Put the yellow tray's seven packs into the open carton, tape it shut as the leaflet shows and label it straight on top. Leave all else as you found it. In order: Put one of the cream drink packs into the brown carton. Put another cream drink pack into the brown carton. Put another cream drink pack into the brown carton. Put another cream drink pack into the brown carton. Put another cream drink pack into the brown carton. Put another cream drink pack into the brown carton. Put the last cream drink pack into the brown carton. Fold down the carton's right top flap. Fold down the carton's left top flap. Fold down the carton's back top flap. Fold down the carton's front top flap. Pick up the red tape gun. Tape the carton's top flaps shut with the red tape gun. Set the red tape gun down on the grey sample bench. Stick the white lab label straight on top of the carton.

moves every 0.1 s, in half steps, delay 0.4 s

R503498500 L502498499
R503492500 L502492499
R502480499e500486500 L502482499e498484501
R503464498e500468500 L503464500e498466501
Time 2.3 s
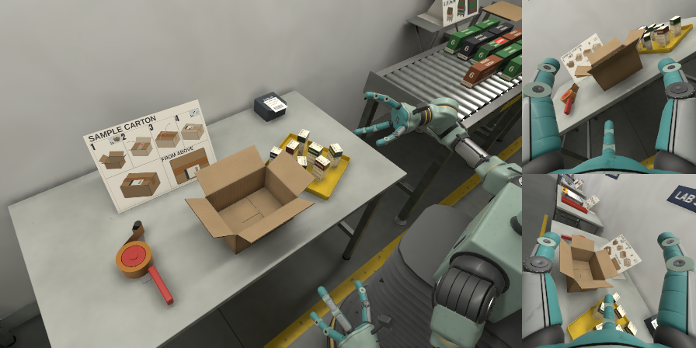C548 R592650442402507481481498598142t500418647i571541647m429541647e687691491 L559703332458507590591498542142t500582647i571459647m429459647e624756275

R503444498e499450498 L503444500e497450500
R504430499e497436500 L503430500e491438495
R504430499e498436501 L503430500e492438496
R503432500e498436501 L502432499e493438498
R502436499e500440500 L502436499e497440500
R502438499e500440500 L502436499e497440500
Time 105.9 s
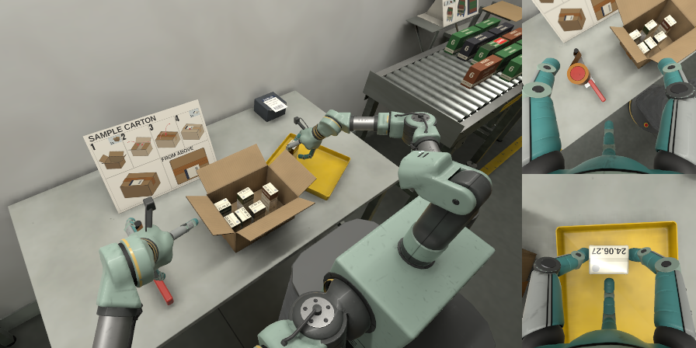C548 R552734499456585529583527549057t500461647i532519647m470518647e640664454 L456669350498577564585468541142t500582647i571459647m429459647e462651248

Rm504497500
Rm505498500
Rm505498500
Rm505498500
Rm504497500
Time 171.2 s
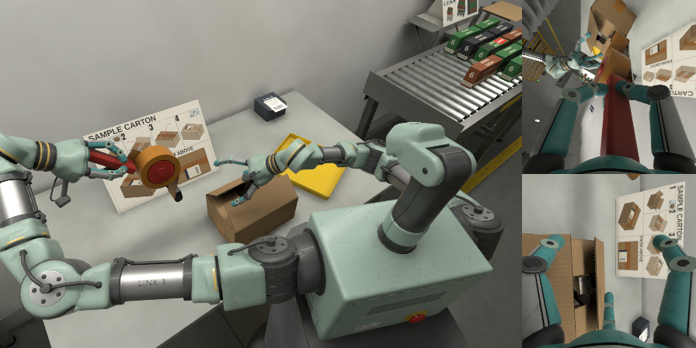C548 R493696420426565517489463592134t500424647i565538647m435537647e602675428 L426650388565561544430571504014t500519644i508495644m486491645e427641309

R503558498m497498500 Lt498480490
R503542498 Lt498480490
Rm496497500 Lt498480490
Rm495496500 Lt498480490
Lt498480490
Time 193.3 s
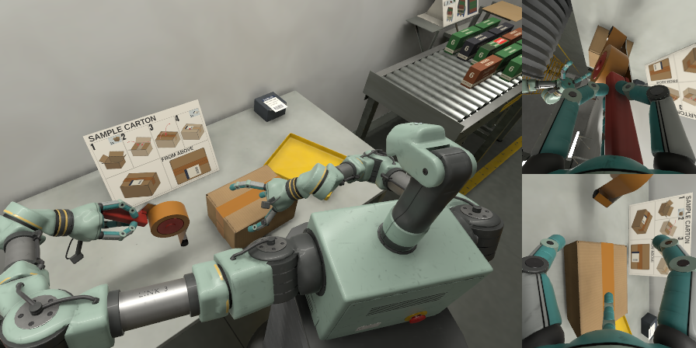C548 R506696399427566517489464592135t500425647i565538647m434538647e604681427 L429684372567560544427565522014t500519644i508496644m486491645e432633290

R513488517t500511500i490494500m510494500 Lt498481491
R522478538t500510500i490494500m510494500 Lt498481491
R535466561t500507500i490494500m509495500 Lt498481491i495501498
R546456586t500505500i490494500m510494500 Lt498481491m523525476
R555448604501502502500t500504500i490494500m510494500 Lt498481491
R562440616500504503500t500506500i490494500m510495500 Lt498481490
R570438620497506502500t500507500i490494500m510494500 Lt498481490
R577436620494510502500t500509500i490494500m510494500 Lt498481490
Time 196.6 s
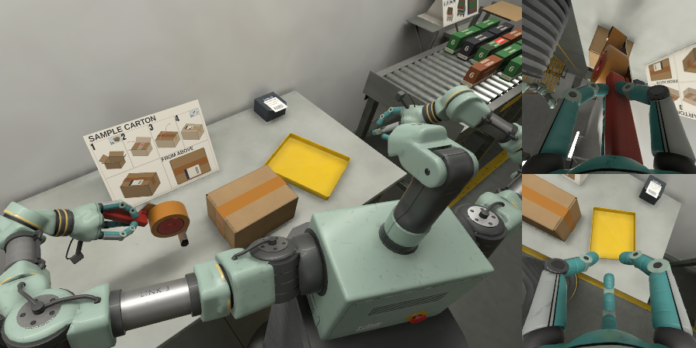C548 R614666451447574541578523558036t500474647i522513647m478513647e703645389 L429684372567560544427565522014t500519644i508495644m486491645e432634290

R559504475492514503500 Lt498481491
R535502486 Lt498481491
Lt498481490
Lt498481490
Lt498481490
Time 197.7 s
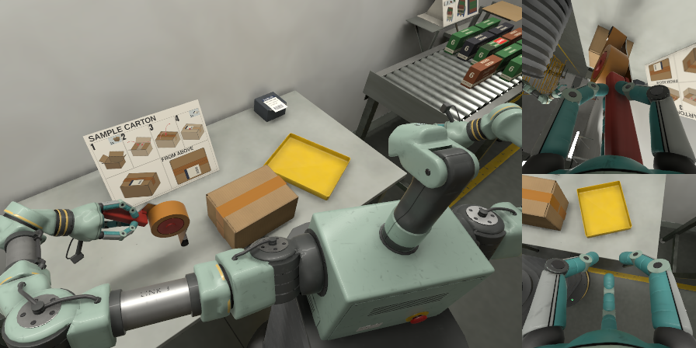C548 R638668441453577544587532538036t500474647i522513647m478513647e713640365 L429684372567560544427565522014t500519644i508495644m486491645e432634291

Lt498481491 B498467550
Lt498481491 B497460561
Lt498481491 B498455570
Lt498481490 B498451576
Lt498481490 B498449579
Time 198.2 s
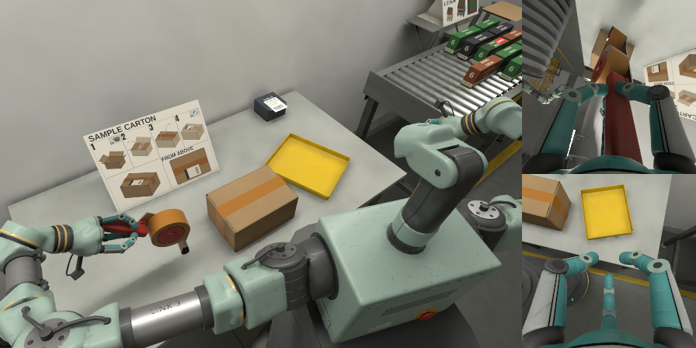C548 R635668448449577539583532546036t500474647i522513647m478513647e717640379 L434684359562559551426565515014t500519644i508495644m486491645e445634278

Lt498481490 B498448580
Lt498481490 B498449579
Lt498481491i495500498 B498452575
Lt498481491 B498457568
Lt498481491 B498462559
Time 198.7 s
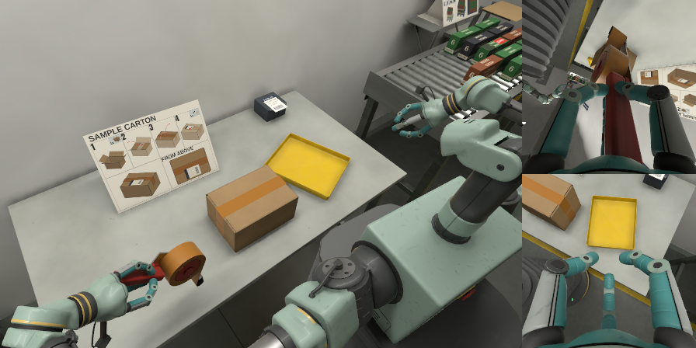C548 R624668466440577524568533566036t500474647i522513647m478513647e721641422 L454684326546560566424565495014t500519644i508495644m486491645e486634252

Lt498481490 B498469548
Lt498481490 B499477535
L499498496502500499500t498481490 B499486521
L498498494t498481491i495501498
Lt498481491
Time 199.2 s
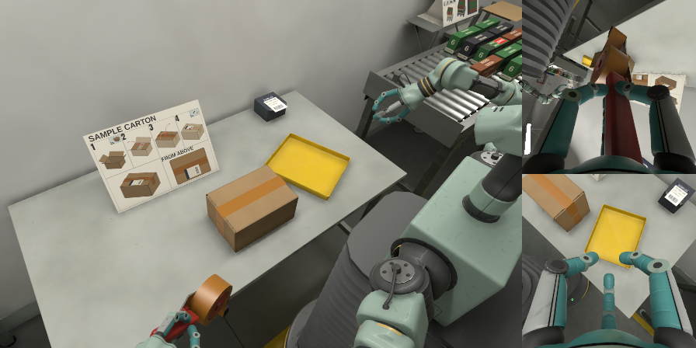C548 R612669479436576509550533580036t500474647i522513647m478513647e715641458 L478683304530560574427565477014t500519644i507495644m486491645e525634239

Lt498481491
Lt498481490
Lt498481490
Lt498481490
Lt498481490
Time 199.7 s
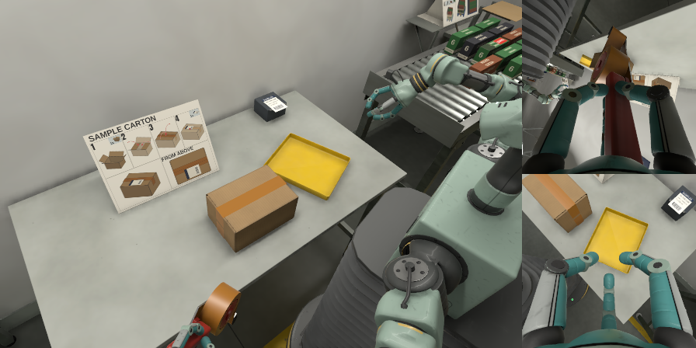C548 R609668481436577507548532582036t500474647i522513647m478513647e714640464 L482684301528560575428565475014t500519644i507495644m486491645e532634237

Lt498481491
Lt498481491
Lt498481491
Lt498481490
Lt498481490
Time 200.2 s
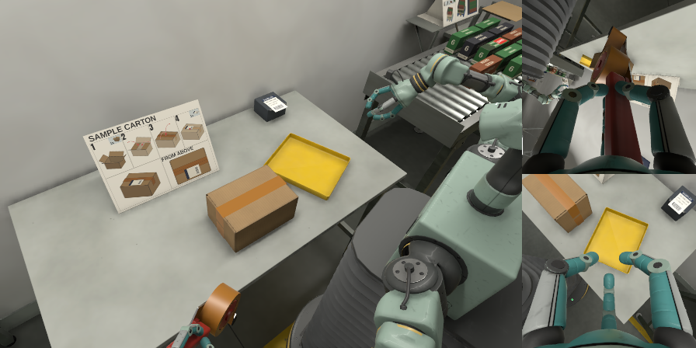C548 R609668481436577507548532582036t500474647i522513647m478513647e714640464 L482683301528560575428565475014t500519644i507495644m486491645e532634237

Lt498481490
Lt498481491
L497496502502498499500t498481491
L483496511502490493500t498481491
L462494522503480488500t498481490
L440494537503470480500t498481490
L423494547502462476500t498481490
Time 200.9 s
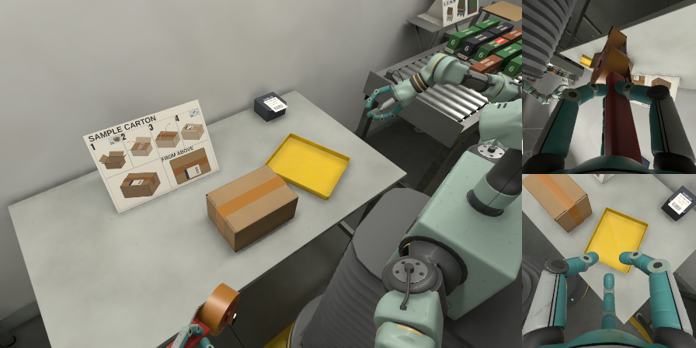C548 R609668481436577507548532582036t500474647i522513647m478513647e714640464 L482684301528560575428565474014t500519644i507495644m486491645e532634237

L415494553502458473500t498481491
L412494556501454472500t498481491
L412494556502454470500t498481491
L414494556502454470500t498481490
L416496555505454471500t498481490
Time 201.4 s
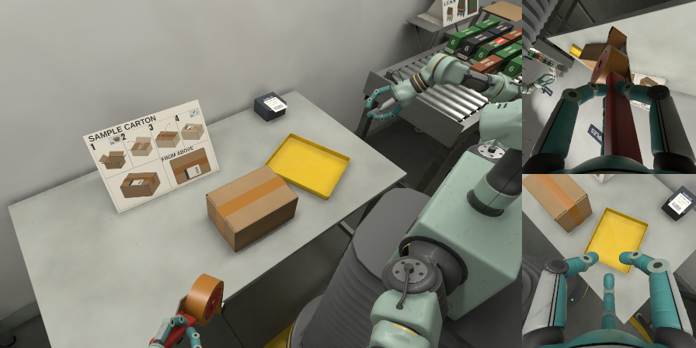C548 R609668481436577507548532582036t500474647i522513647m478513647e714640464 L470684308520557579442572462014t500519644i507495644m486491645e525638242

L419496555505454471500t498481490
L423498554508454471500t498481490
L429500555508454471500t498481490
L435502553510454470500t498481490
L439504552511456469500t498481490
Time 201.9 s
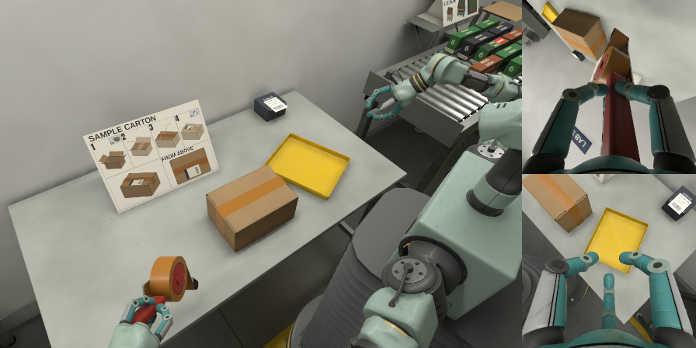C548 R609668481436577507548532582036t500474647i522513647m478513647e714640463 L453684318507555584471581449014t500519644i507495644m486491645e516645249

L446506552514456469500t498481490
L452508550514456469500t498481490
L460510549515458471500t498481490i496502497
L464514548517458469500t498481490
L471516548520458470500t498481491
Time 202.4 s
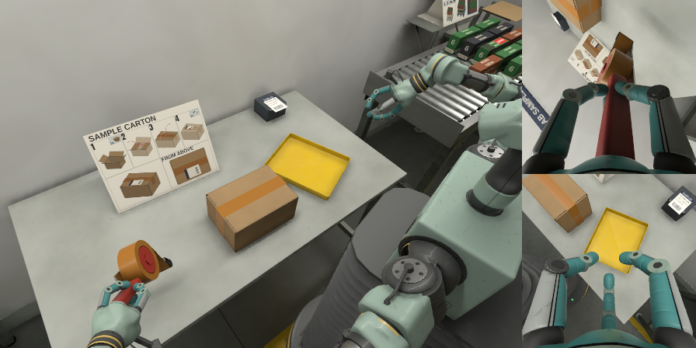C548 R609668481436577507548532582036t500474647i522513647m478513647e714640463 L439685329493551586503586449014t500519644i507494645m486491646e511650256

L476520547520458470500t498481491i498503498
L483522546521460471500t498481491
L489524544522460470500t498481491
L497526542524462469500t498480490
L503528543525462470500t498480490m528521476
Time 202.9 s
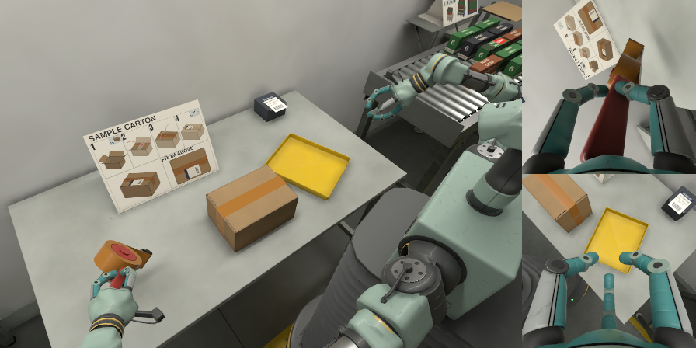C548 R609668481436577507548532582036t500474647i522513647m478513647e714640463 L431689338479545587534586463015t500519644i506494644m483493646e509653259

L509530541525464470500t498480490i497503498m529520476
L512532541528464471500t498480490
L516532541528464471500t498480490i497504498
L519534541529464472500t498480490m530519476
L522534541529466472500t498480490
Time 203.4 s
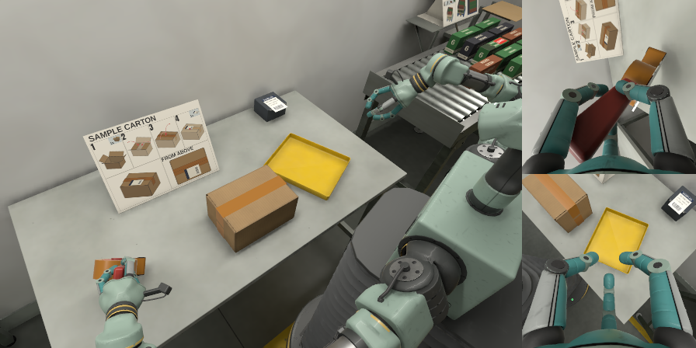C548 R609668481436577507548532582036t500474647i522513647m478513647e714640463 L430695348465538585560579490016t500520645i507495644m481495646e509656260

L523536543531466471500t498480490
L525538542531466471500t498480490i496504497
L526538540531468471500t498480490m530519476
L525536536529470475500t498480490
L522530528524474479500t498480490
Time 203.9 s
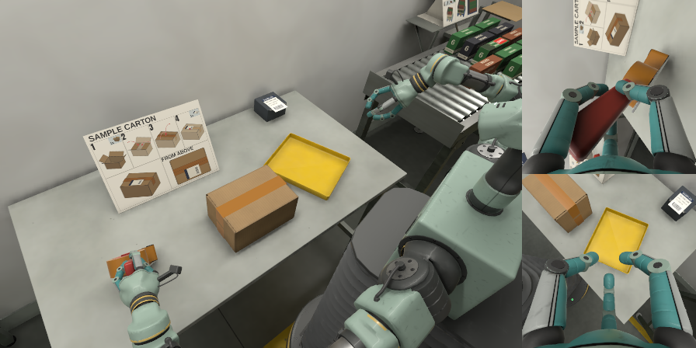C548 R609668481436577507548532582036t500474647i522513647m478513647e714640463 L432702355453531583572567516016t500520645i507495644m481495646e509661260

L516518518517482487500t498480490m530519476
Lt498480490
Lt498480490i496505497
Lt498480490m530519476
Lt498480490i495505497
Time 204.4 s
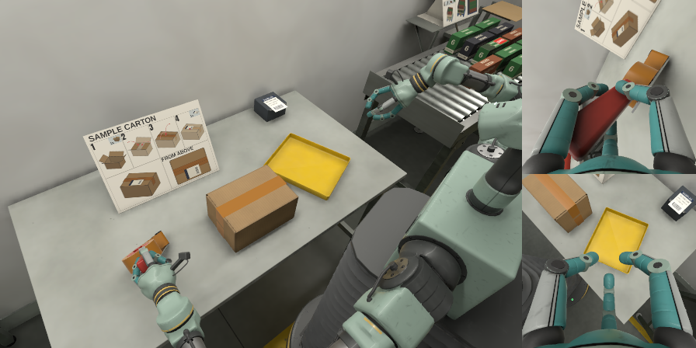C548 R609668481436577507548532582036t500474647i522513647m478513647e714640463 L436709361443527578577550540016t500520645i507495644m481494646e512673262

Lt498480490m530518476
Lt498480490
Lt498480490
L500494497t498481490
Lt498481490m531519475
Lt498481490
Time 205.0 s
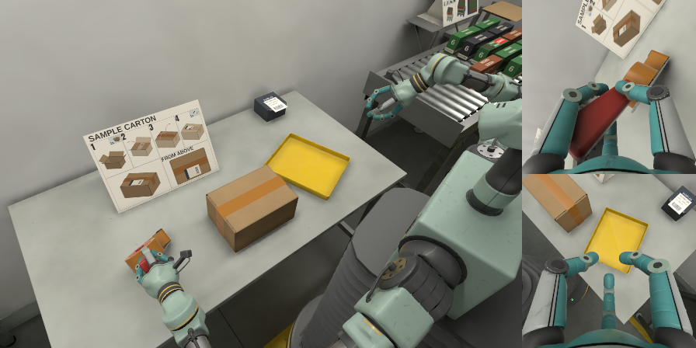C548 R609668481436577507548532582036t500474647i522513647m478513647e714640463 L436709362442526577577548542016t500519645i508495645m481494646e512675262

Lt498481490
Lt498481490i494505496m531518475
Lt498481490
Lt498481490
Lt498481490
L502508499501496502500t498481490
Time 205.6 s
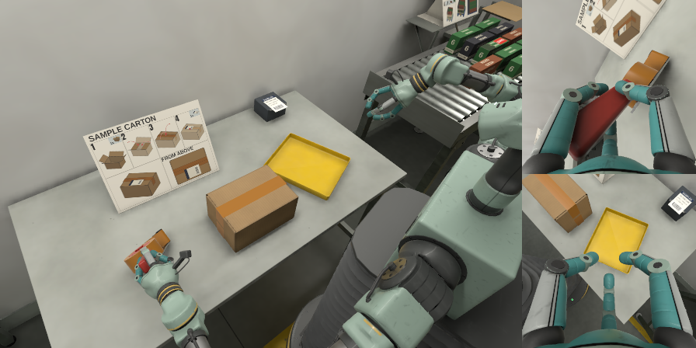C548 R609668481436577507548532582036t500474647i522513647m478513647e714640463 L436709362442526577577548542016t500519645i508495645m481493646e512674262

L502528499501492502500t498481490
L500560500501486502500t498481490
L499588498501480502500t498481490
L497606500500478503500t498481490
L498610497498478501500t498481491i495504497
L498602497498482501500t498482491
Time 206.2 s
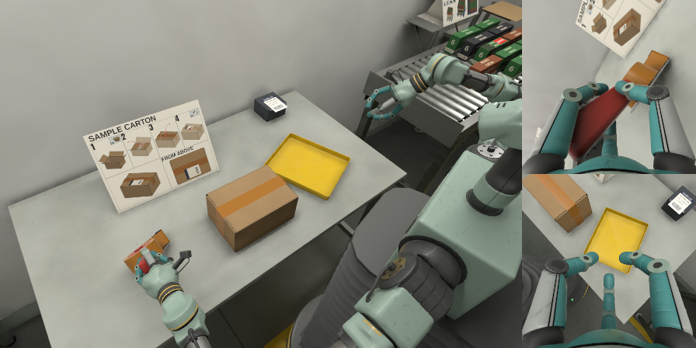C548 R609668481436576507548532582036t500474647i522513647m478513647e714640463 L436711362440526576576548544016t500519644i508495645m482493646e513678263

L500592497498486501500t498483491
L499580498497490502500t498482491i497503498
L499572498496492501500t498482491
L500564497t498482491i497502498m530521475
L500558497t498484492m527519479
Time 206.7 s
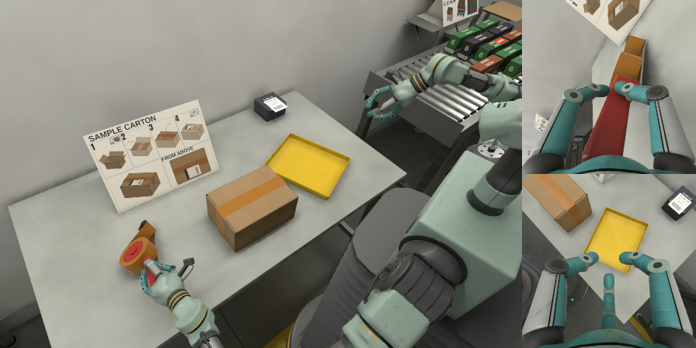C548 R609668481436576507548532582036t500474647i522513647m478513647e714640463 L435730362431525568570548553014t500518644i505496643m481492646e522699271

L503544498t499492497i498500500m512510493
L502526499499500498500t500500499i499499500m498501501
Lt500501500i500499500m496501501
Lt500503500i501499500m495501501
Lt500504500i502499499m495500500
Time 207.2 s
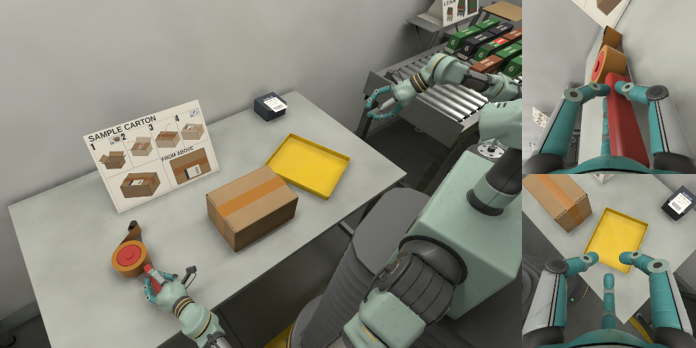C548 R609668481436576507548533582036t500474647i522513647m478513647e714640463 L435744361429525566568549555013t500519644i507497643m486490645e527709278

Lt500512501i513492500m490496500
Lt500519501i525485500m482491500
Lt500515501i527483500m487493500
Lt500508501i516490501m492495500
Li504497501
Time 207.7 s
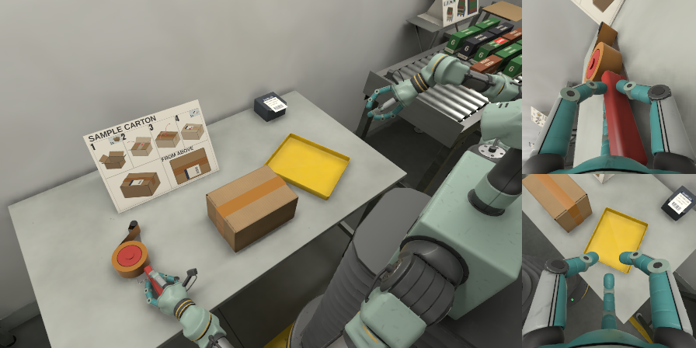C548 R609668481436576507548533582036t500474647i522513647m478513647e714640464 L435746361429526565568549555023t500522645i512494645m481488646e527709279

hold
Li497502501
hold
hold
hold
